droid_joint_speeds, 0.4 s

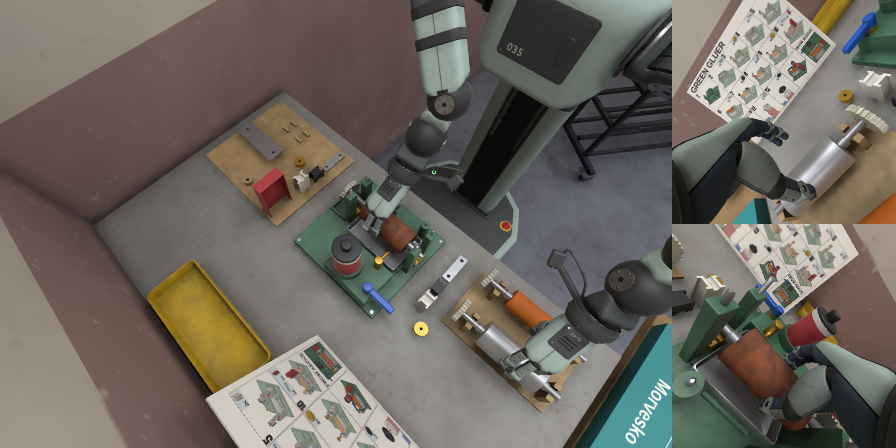R joints 127 -7 40 104 41 12 16, 516 -8 78, 1 0 -100, 100 1 1, 47, tips 13 11 105, 19 70 105, 5 70 105, -8 34 51. L joints 140 45 16 108 24 8 -39, 541 324 108, 1 -1 -100, -100 1 -1, 66, tips 13 0 105, 20 -78 106, 6 -79 105, -8 -34 55. Torso joints 695. Base. Camera 779 164 715, -26 -34 -90, -72 69 -5

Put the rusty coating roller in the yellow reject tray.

[0.41, 0.13, 0.16, 0.05, 0.09, -0.35, -0.06, 0.60, 0.000, 0.000, 0.000, 0.000, 0.000, 0.000, 0.000, 0.000, 0.000, 0.000, 0.000, -0.005, 0.00, 0.00, 0.00, 0.00, 0.00, 0.00, 0.00, 0.18, 0.000, 0.000, 0.000, 0.000, 0.000, 0.000, 0.000, 0.000, 0.000, 0.000, 0.000, 0.000, 0.000, 0.000, 0.000, 0.000]
